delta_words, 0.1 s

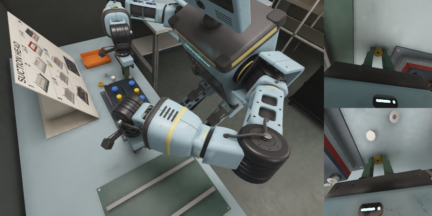R -140 572 635, 0 100 1, -50 -1 86, 25. L -62 575 267, 1 100 -1, -50 1 86, 23. Base. Camera 589, 5 79 61, 100 -6 0

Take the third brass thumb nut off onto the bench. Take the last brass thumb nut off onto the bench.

R down 1 tipaway 0 open 11 L down 1 tipaway 0 open 13 B500500500
